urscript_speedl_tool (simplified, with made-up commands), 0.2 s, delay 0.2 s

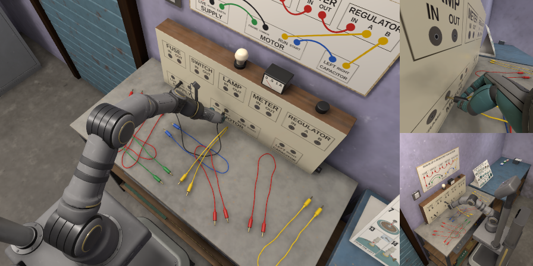R 78 864 582, 40 78 49, 78 0 -62, 1, tips 12 30 104, 13 49 106, 6 38 53. Base. Camera 1739, 0 86 51, 100 0 0

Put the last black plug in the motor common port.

speedl(in_tool([-0.022, -0.003, -0.014, -0.17, 0.12, 0.18]), a=5)
rq_move(255)
set_thumb([0.000, 0.000, 0.000])
set_index([0.000, 0.007, 0.003])
set_middle([0.000, 0.000, 0.000])
set_base([0.000, 0.000, 0.00])
